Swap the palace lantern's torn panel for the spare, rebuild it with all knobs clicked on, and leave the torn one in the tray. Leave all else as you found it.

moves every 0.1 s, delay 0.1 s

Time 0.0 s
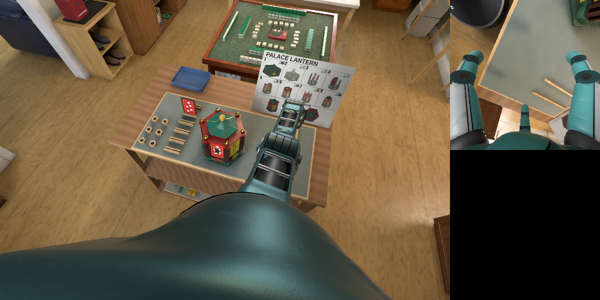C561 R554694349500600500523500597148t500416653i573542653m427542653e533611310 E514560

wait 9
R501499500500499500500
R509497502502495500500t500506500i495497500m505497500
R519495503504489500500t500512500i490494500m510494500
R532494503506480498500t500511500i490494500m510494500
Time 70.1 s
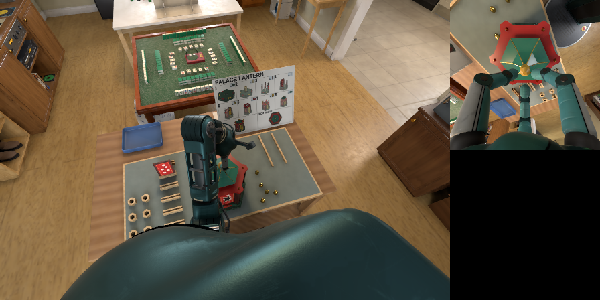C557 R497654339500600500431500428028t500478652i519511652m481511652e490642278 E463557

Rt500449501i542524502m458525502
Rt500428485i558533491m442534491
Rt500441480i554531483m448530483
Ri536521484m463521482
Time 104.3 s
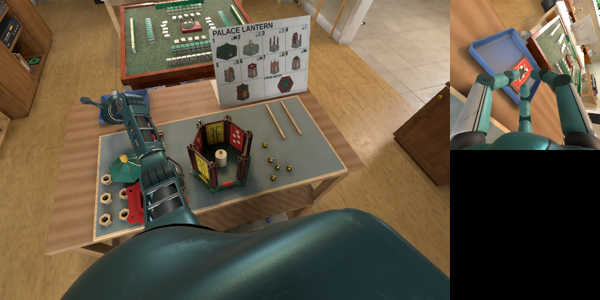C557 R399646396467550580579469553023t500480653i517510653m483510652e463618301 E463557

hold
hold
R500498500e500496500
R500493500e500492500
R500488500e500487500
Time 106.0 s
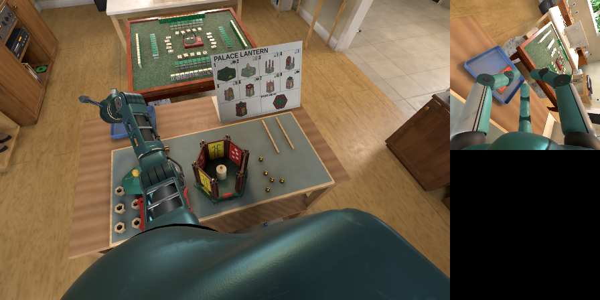C557 R399644396466550580579469553023t500480653i517510653m483510652e463619302 E463557

R500479500e500479500
R500479500e500479500
R500480500e500479500
R500478500e500479500
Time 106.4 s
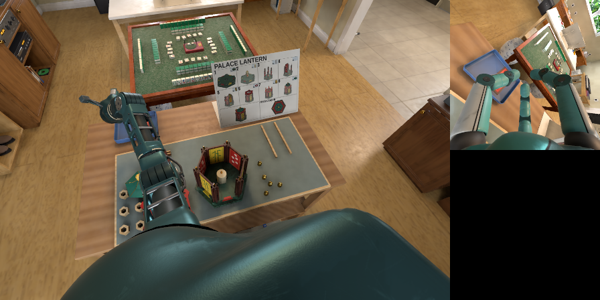C557 R399644396466550580579469553023t500480653i517510653m483510652e463619302 E463557

R500479500e500479500
R500480500e500479500
R500480500e500479500
R500479500e500479500
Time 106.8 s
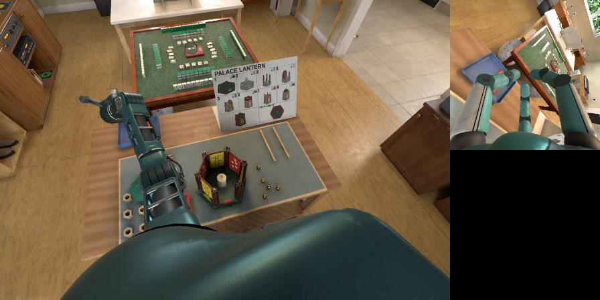C557 R399644396467550580579469553023t500480653i517510653m483510652e463619302 E463557

R500479500e500479500
R500482500e500480500
R500487500e500482499
R500493500e500489499
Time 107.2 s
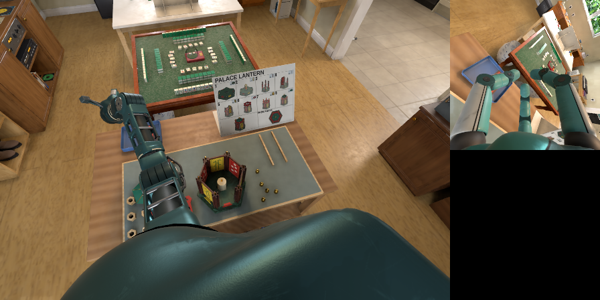C557 R399645397467550580579469553023t500480653i517510653m483510652e463619302 E463557

R500497500
hold
hold
hold
R502497497501496494500t500498500i501501500m499501500
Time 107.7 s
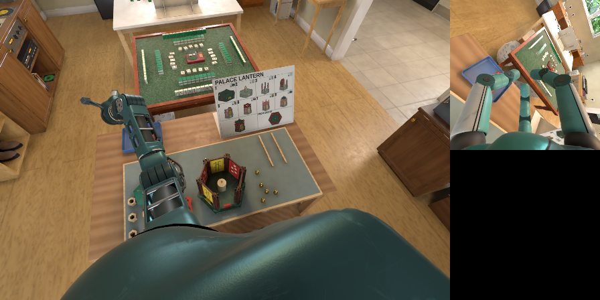C557 R399646396467550580579469553023t500480653i517510653m483510652e463618301 E463557

R503496494502491488500
R503496494503486481500
R503497495504482475500
R503498495504480473500
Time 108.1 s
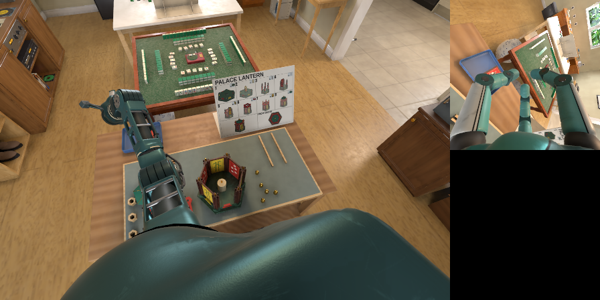C557 R400645395465553577566455561025t500479653i518510653m482510652e462616303 E463557

R503499494504480472500
R504498493503479472500
R505498492502479473500
R506499491502478473500
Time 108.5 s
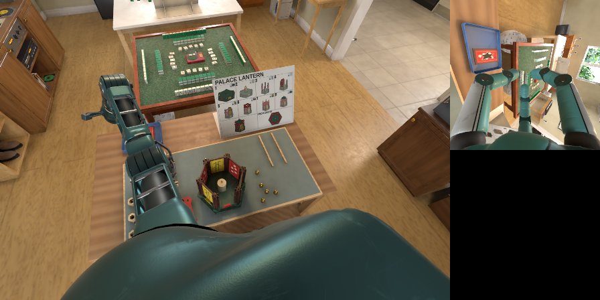C557 R402645392466563570520432571026t500478653i518510653m482510653e457607307 E463557

R507500490501478473500
R508502489500478473500
R508503488500477474500
R510505487499476475500
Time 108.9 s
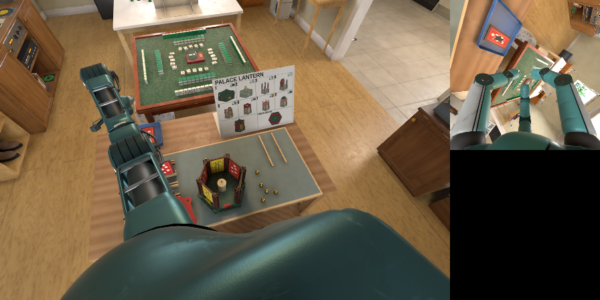C557 R405645387472574561468433567026t500478653i518510653m482510653e451598309 E463557

R511506486498476475500
R512508486497475475500
R512510485496475476500
R514513484495475477500
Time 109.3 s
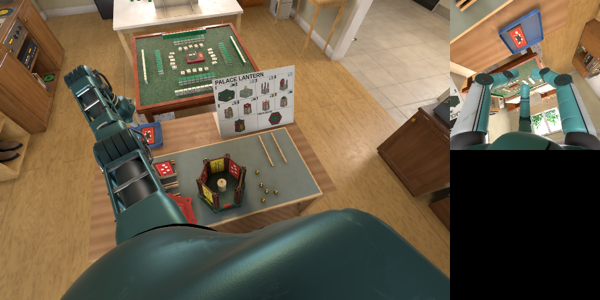C557 R410648381481585550424455547026t500478653i518510653m482510653e446595308 E463557

R514515483494474478500
R515516483493473479500
R516518483492473480500
R517521483491472481500
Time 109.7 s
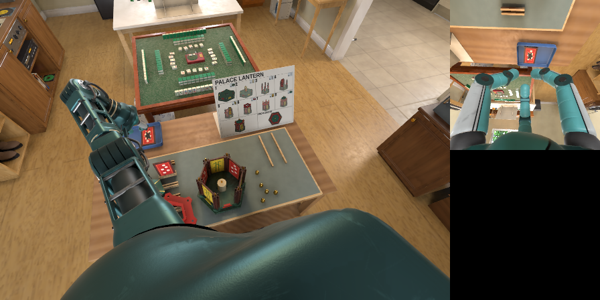C557 R417655374493593536402488514026t500478653i518510653m482510653e445599304 E463557

R517524483490472482500
R518527482488471483500
R518528483487471485500
R518530484487472487500
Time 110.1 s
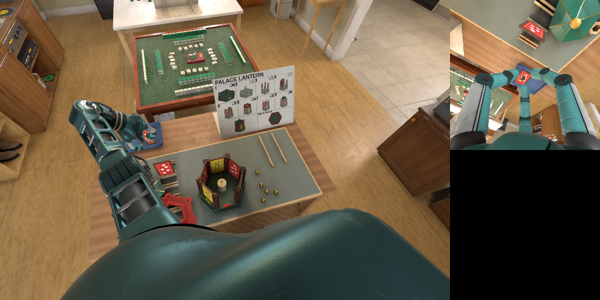C557 R425665366507597521405513471026t500478653i518510653m482510653e447610298 E463557

R518532485487473488500
R515529488489478491500
R510522492493485495500
R504512496497493498500
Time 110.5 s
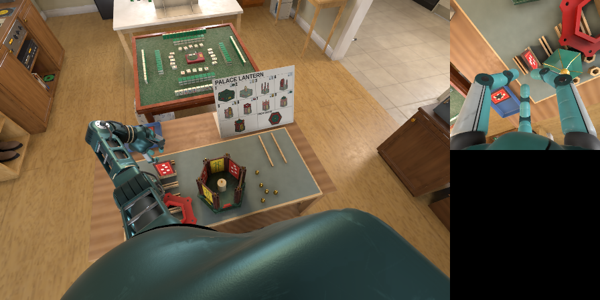C557 R433678359519598507427519434026t500478653i518510653m482510653e451619293 E463557

R501505499499498500500
hold
hold
R500499500
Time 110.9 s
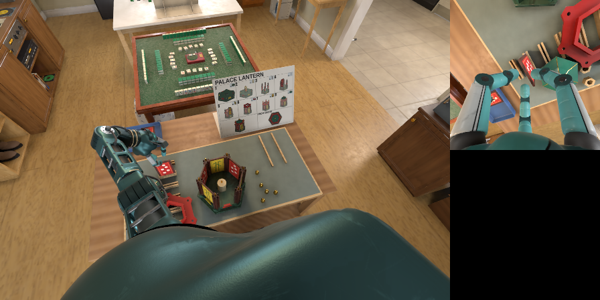C557 R434682358520598506432518429026t500478653i518510653m482510653e452621292 E463557

hold
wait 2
R499509501499500502500
R498518503499500503500
R498520502
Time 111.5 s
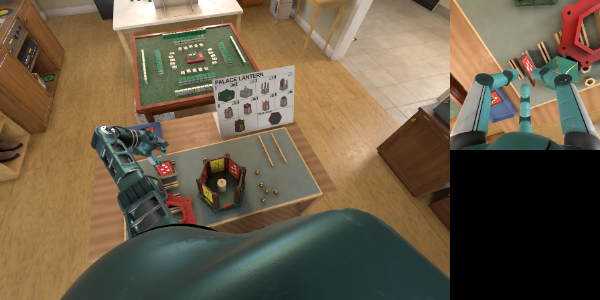C557 R434683358519598505432517429026t500478653i518510653m482510653e452621292 E463557

R499519501500500501500
R500516501
R500512500
R500506500
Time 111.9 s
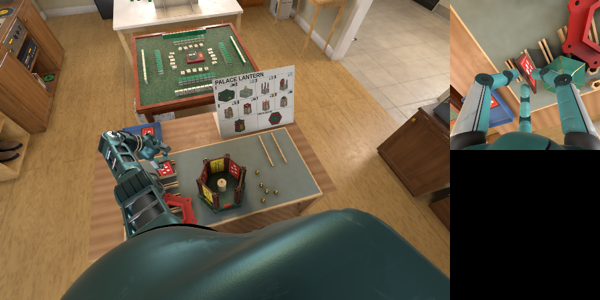C557 R433691359517598505432515429026t500478653i518510653m482510653e451617295 E463557

hold
hold
Rt500503500i497498500m503499500
Rt500505500i495497500m504497500
Rt500505500
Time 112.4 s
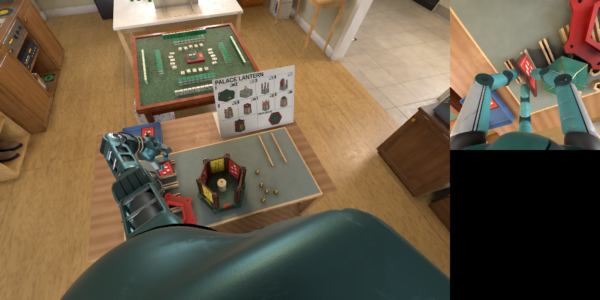C557 R433693359517598505432515429025t500479653i518510653m482510653e450616296 E463557

Rt500505500i495497500m505497500
Rt500505500i495497500m505497500
Rt500505500i495497500m505497500
Rt500505500i494497500m505497500
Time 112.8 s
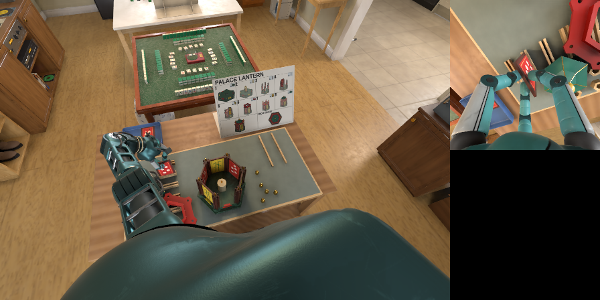C557 R433693359517598505432515429012t500486653i512507653m488507653e450616296 E463557

Rt500506500i499499499m501500500
Rt500506499m500500499
Rt500507499
Rt500506496i487492494m510494495
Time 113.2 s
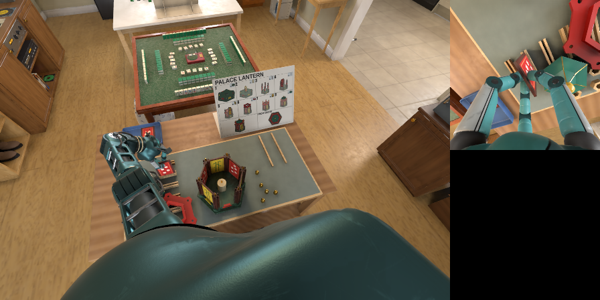C557 R433693359517598505432515429007t500490653i512507654m490506653e450616296 E463557

Rt500510493i479488488m517490490
Rt500514490i473485482m521488486
Rt500515491i475486484m519489487
hold
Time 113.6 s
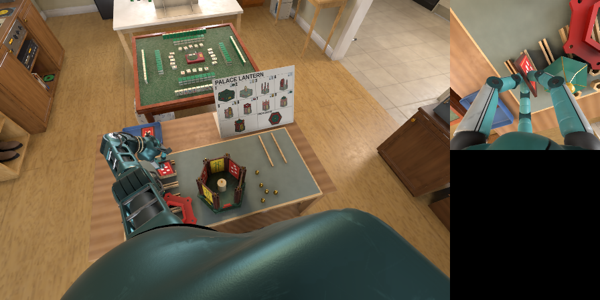C557 R433693359517598505432515429001t500493652i511506654m494504651e450616295 E463557

hold
hold
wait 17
R500491500
R500480500
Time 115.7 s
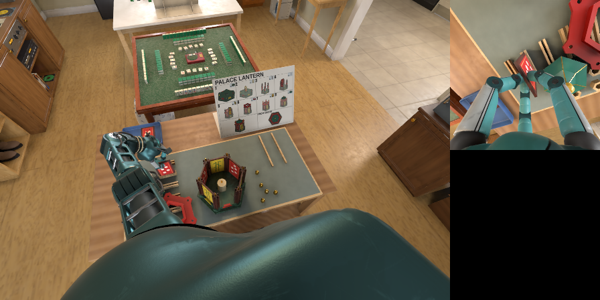C557 R433693359517598505432515429001t500493651i511506654m494503651e450616296 E463557

R503469498
R508460495499501499500
R518457490497502498500
R526458486496502498500
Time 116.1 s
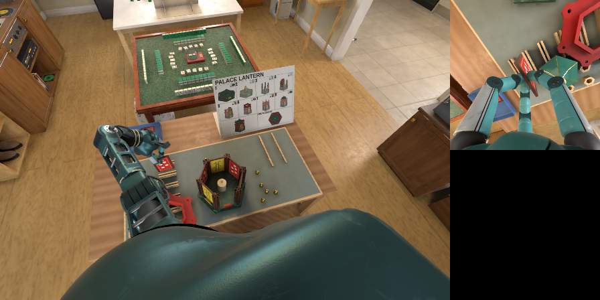C557 R435680358517598504431515429001t500493651i511506654m494503651e454622292 E463557

R532459485497502497500
R536460486498502495500
R538461488500501494500
R539462489502500494500
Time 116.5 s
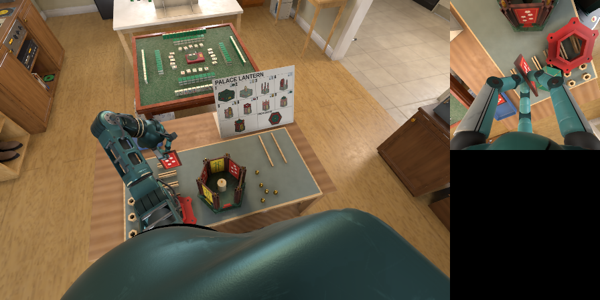C557 R448662352521598501430516430001t500493651i511506654m494503651e460628288 E463557

R541466488503499495500
R543470486503499496500
R547477482502499498500
R548484477501498500500
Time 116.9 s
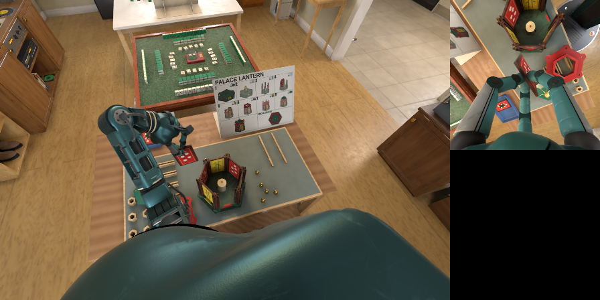C557 R466647346527596506432523431001t500493651i511506654m494503651e467633285 E463557

R548491473499499501500
R547497469497499502500
R545502468496500503500
R542506468495500504500
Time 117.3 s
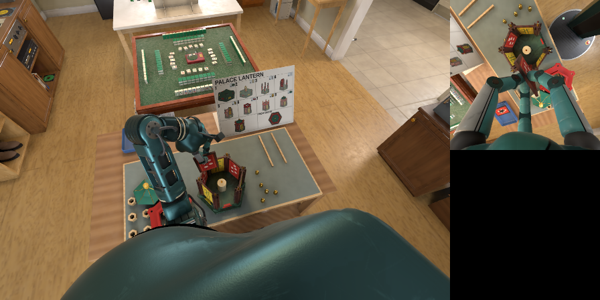C557 R486642335524597506433521429001t500493651i511506654m494503651e478640279 E463557

R534510473495500503500
R524511480496501502500
R512507489498501501500
hold
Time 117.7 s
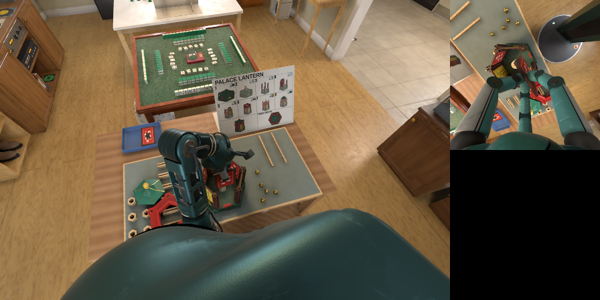C557 R501646323519598500432513428001t500493651i511506654m494503651e487644272 E463557

hold
R500500501
hold
hold
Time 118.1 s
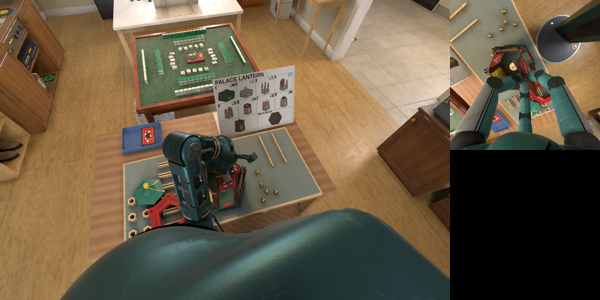C557 R502646322519598499431512428001t500493651i511506654m494503651e488645271 E463557

hold
hold
hold
hold
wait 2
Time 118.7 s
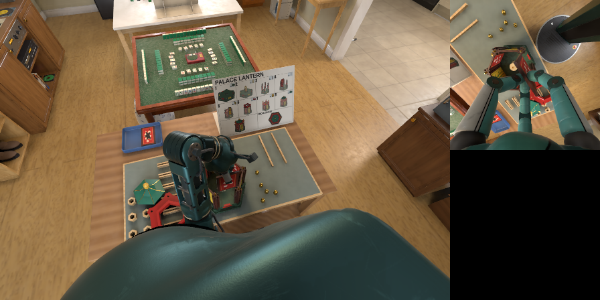C557 R502647322519598499431512428001t500493651i511506654m494503651e488645271 E463557

hold
R499505500499501501500
R499512501498502502500
R499514501498502501500
R500512500
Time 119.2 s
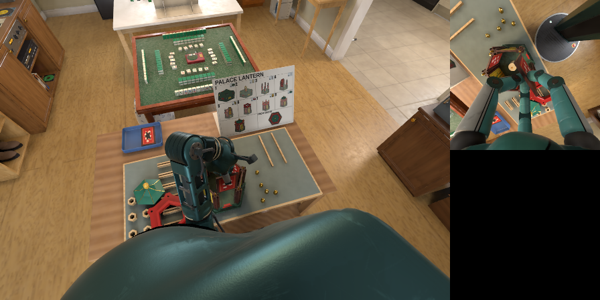C557 R502650322517598497430510429001t500493651i511506654m494503651e488645270 E463557

R500510500
R500509500
R500509499
R500508500
